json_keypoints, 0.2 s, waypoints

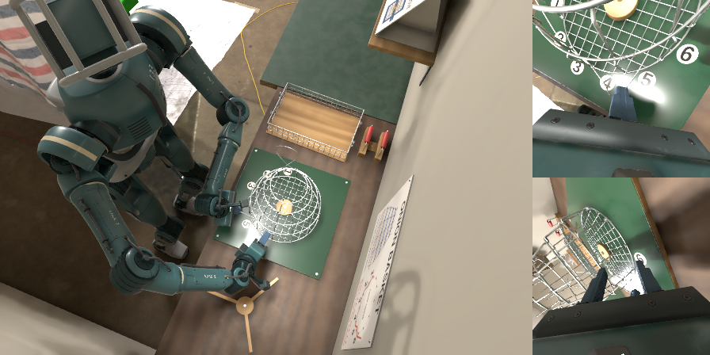R 520 -153 68, 9 79 -61, -29 -56 -77, 51. L 405 -75 37, 29 36 -89, 22 -93 -30, 0. Base. Camera 619 -480 1297, -12 40 -91, 94 35 3
{"right": {"points": [508.5, -247.4, 141.6, 529.7, -132.8, 96.0, 509.3, -173.0, 41.0]}, "left": {"points": [370.4, -117.3, 144.2, 407.0, -83.9, 34.5, 402.5, -65.3, 40.5]}, "base": [0.0, 0.0, 0.000]}

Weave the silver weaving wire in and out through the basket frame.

{"right": {"points": [508.4, -247.6, 142.0, 529.7, -133.1, 96.3, 509.3, -173.2, 41.3]}, "left": {"points": [381.5, -117.5, 146.4, 414.7, -84.8, 35.3, 409.2, -66.4, 40.9]}, "base": [0.0, -0.1, 0.000]}
